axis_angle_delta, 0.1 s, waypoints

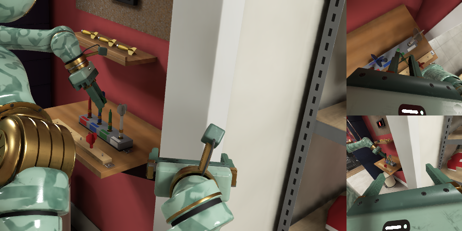R 367 -302 264, 63 75 -17, 77 -64 0, 110. L 535 273 129, 39 -38 -84, -68 -73 1, 25. Base. Camera -90 -760 616, 61 69 -39, 77 -63 9

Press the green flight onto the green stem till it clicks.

right position: 0.0 0.0 0.0
left position: 2.8 -0.4 1.6; rotation: -0.02 -0.58 0.81 0.9; gripper: 0.0
base: 0.0 0.0 0.0
